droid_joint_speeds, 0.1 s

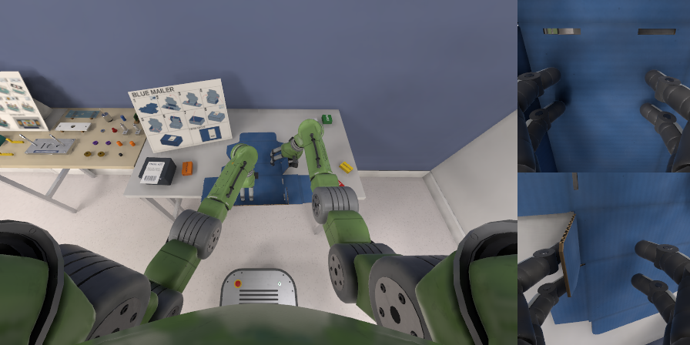R joints -1 18 38 32 50 -98 -64, 627 -104 59, 12 35 -93, -7 94 34, 60, tips 18 -39 146, 18 37 146, -18 36 146, -18 -39 146. L joints -19 -5 64 25 32 -102 -129, 501 49 17, -1 0 -100, 100 0 -1, 78, tips 18 46 147, 18 -48 147, -18 -47 147, -18 46 146. Torso joints 773. Base. Head 0 58. Camera 99 -2 805, 53 0 -85, 0 -100 0

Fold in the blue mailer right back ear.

[-0.55, 0.06, -0.13, 0.24, -0.74, -0.08, 0.74, 0.47, 0.000, 0.000, 0.000, 0.000, 0.000, 0.000, 0.000, 0.000, 0.000, 0.000, 0.000, 0.000, 0.00, -0.07, 0.29, -0.23, 0.00, 0.01, 0.00, 0.51, 0.000, -0.044, 0.000, 0.000, 0.021, -0.010, 0.000, 0.051, -0.005, 0.000, -0.050, 0.001, -0.034, 0.000, 0.000, 0.00, 0.00, 0.00]
